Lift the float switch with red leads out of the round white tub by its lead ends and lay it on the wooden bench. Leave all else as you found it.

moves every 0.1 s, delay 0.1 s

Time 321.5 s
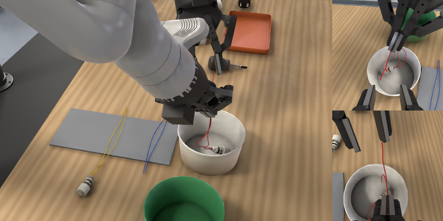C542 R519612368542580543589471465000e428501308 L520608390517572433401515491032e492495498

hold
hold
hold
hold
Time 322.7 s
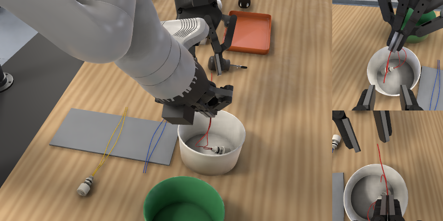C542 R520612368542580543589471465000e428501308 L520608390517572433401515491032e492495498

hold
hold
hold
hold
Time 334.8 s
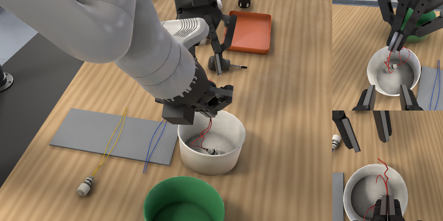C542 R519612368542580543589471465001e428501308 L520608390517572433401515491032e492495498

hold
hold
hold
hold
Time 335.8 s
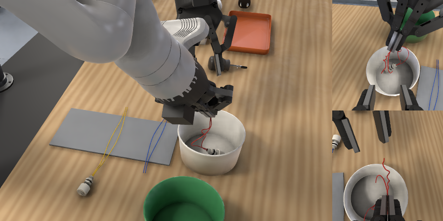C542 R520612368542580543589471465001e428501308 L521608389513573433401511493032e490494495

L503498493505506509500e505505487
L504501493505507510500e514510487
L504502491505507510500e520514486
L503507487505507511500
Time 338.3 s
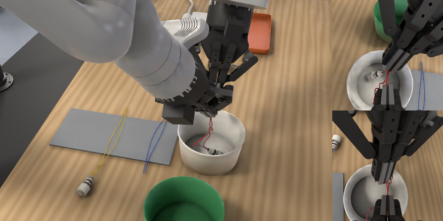C542 R520612368542580543589471465001e428501308 L522613378481581444402485510000e503506480

hold
hold
hold
hold
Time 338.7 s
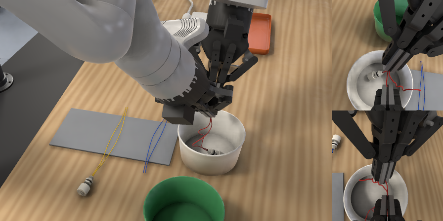C542 R520612368542580543589471465001e428501308 L522613378481581444402485510000e503506480

hold
R500500500500500500515
hold
hold
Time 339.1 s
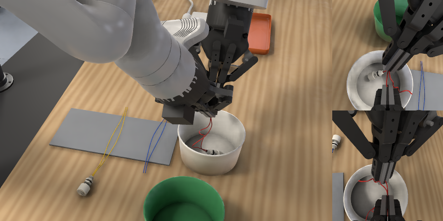C542 R520612368542580543589471465001e428501308 L522613378481581444402485510000e503507480

hold
hold
hold
hold
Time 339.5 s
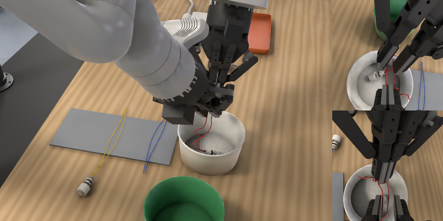C542 R520612368542580543589471465016e428501308 L522613378481581444402485510000e503506480

hold
hold
hold
hold
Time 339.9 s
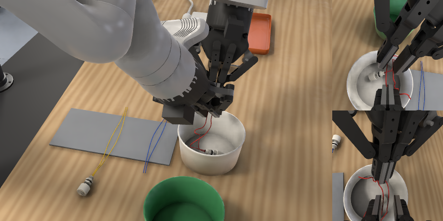C542 R520612368542580543589471465016e428501308 L522613378481581444402485510000e503506480

hold
hold
hold
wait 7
R499502501
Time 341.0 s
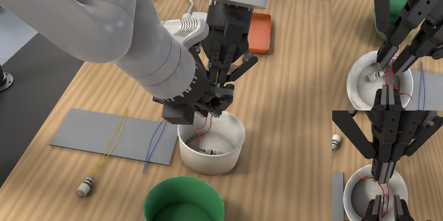C542 R520612368542580543589471465016e428501308 L522613378481581444402485510000e503506480

R499505501
R501508502
R502508501
R501506501
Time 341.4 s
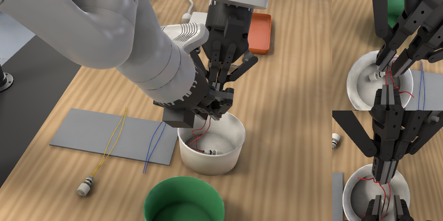C542 R520615368542580543589471465016e430502308 L522613378481581444402485510000e503506480

R501503500
hold
hold
R500500500500500500484
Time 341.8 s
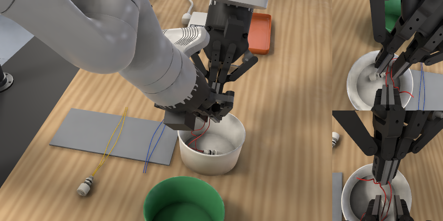C542 R520615368542580543589471465016e431503308 L522613378481581444402485510000e503506480

hold
hold
hold
hold
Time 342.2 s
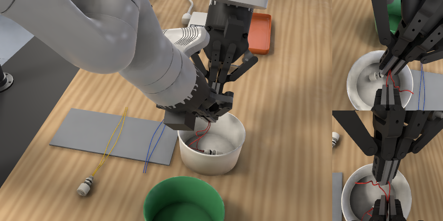C542 R520615368542580543589471465001e431503308 L522613378481581444402485510000e503506480

hold
L500500500500500500510
L500500500500500500508
hold
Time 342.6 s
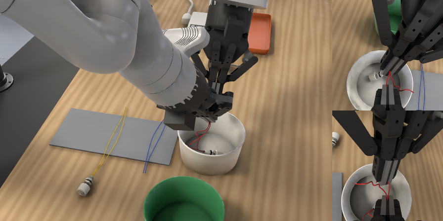C542 R520615368542580543589471465000e431503308 L522613378481581444402485510000e503506480

hold
hold
hold
L500499500
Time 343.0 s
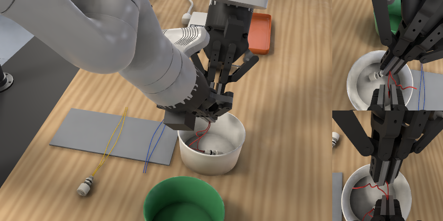C542 R520615368542580543589471465000e431503308 L522613378481581444402485510006e503506480

L501496503
L503492505500499500514
L504488508500496503500
L502488509501493506540
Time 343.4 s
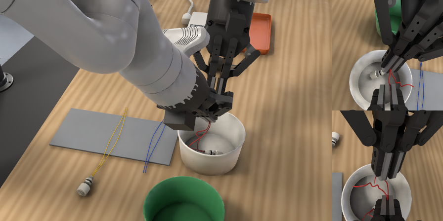C542 R520615368542580543589471465000e431503308 L523611380482581444402484509006e502505481

L500491508501489508540
L496496504501487510540
L495502501502487510531
L494504499502488509500
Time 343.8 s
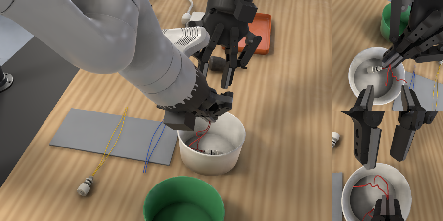C542 R520615368542580543589471465000e431503308 L522608383481579442406469489049e500503484

L495503499501493505500
L499501500
hold
hold
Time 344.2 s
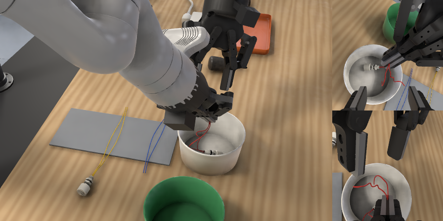C542 R520615368542580543589471465000e431503308 L521609382481579441408465483053e499502484

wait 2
L498504497500500501500
L495508493
L494512491
L495512491
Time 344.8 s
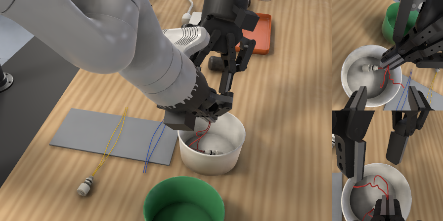C542 R520615368542580543589471465000e431503308 L520611381480579441408464483053e500504482

L497510493
L498505495
L499502498
hold
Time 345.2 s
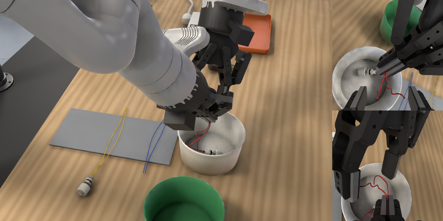C542 R520615368542580543589471465000e431503308 L519614378480579441408464483053e501506479

L500500500
L501500500500500500460
L500500500500500500460
L500500500500500500460
hold
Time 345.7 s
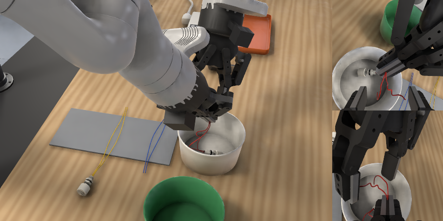C542 R520615368542580543589471465000e431503308 L518615378480579441408464483047e502506479

L500500500500500500460
hold
hold
hold
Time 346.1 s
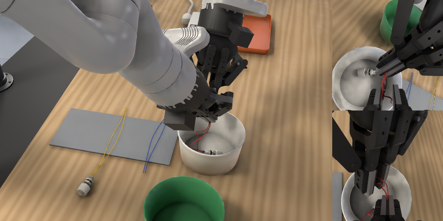C542 R520615368542580543589471465000e431503308 L518615378480579441408464483011e502506479

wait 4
R500500500500500500513
hold
hold
hold
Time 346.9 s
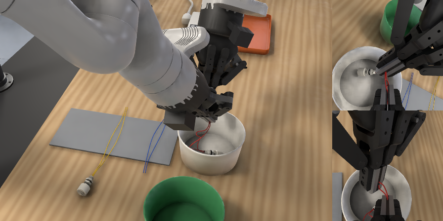C542 R520615368542580543589471465000e431503308 L518615378480579441408464483001e502506479

hold
hold
hold
hold
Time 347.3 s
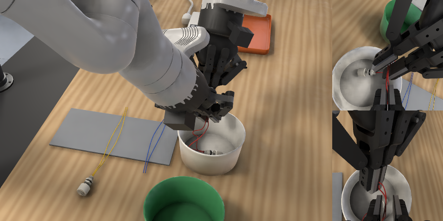C542 R520615368542580543589471465014e431503308 L518615378480579441408464483001e502506479

R499497495500501500504 L500498500
R496491485499501500500 L500496500
R493485472497502499504 L500491500500500499500
R491481461494504499500 L500487500
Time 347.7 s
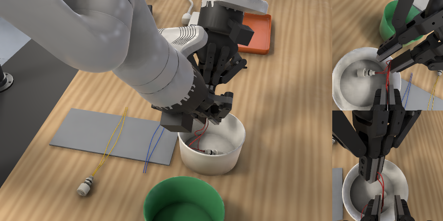C542 R518612361544580540588470464022e424500308 L518613378481579441408465483001e500505480

R490480454490506499500 L500480499500500497500
R491481451488507498500 L501474500501499495500
R491482450487508498504 L500468499501499493500
R492483449486510498500 L501464499502499490500
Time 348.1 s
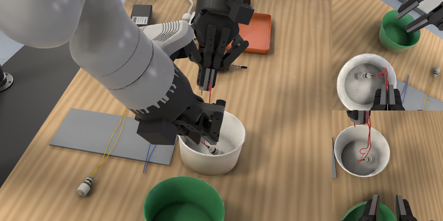C542 R514603340549584521583461461026e410491318 L519602377487580442406471482001e492499482

R493483453485510498500 L501461499502498487500
R494485456486509498500 L501459498502497484500
R495488465488507498500 L502461499503497483500
R497493477492505499500 L502463499503498483500
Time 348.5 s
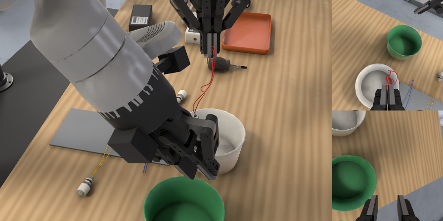C542 R511597321554584497576450459026e403486332 L519584377507583444403493478001e475491484

R499496489495503500500 L502468499502498484500
L501474498502498487500
L501481499502498490500
L501488499501498493500
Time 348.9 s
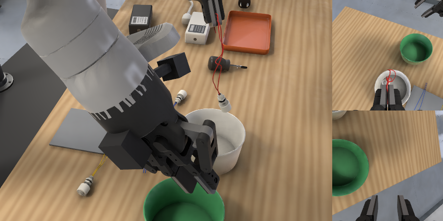C542 R511596318553584492575449459026e403485335 L520572377525581447404513476001e464488486

L500495499500499496500
L501498500
hold
L500500500
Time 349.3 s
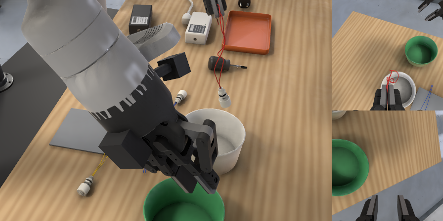C542 R511596318553584492575448459026e403485336 L520570376528580447405516475001e462488486

hold
hold
hold
L500502500
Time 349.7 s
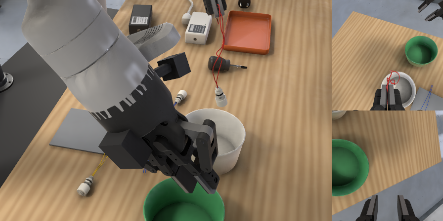C542 R511596318553584492575448459026e403485336 L520570376528580447405516475001e462488486

hold
hold
hold
hold
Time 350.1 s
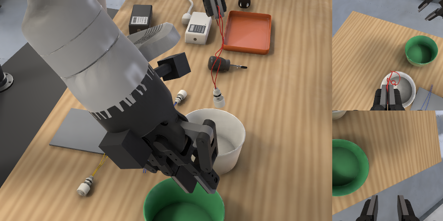C542 R511596318553584492575448459026e403485336 L520571376528580447405516475001e462488486

hold
hold
hold
hold
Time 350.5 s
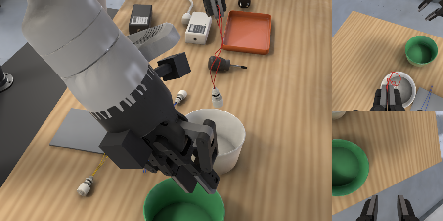C542 R511596318553584492575448459026e403485336 L520571376528580447405516475001e462488486

hold
hold
L504500502501501499500
L510500504502502498500
L519501506503504495500
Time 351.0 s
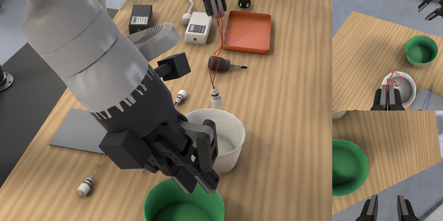C542 R511596318553584492575448459026e403485336 L521571377528580448405518476001e463488486

L526502508504507493500
L536503512506509491500
L542506515507510489500
L543511515507511488500
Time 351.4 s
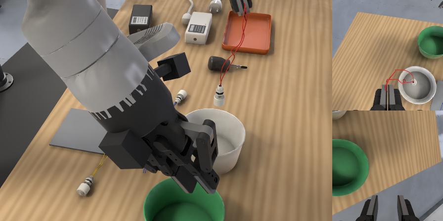C542 R511596318553584492575448459026e403485336 L535572381532581451406531489001e469489485

L541516515507511488500
L534526515507511490500
L526533514507510491500
L518537514506508492500
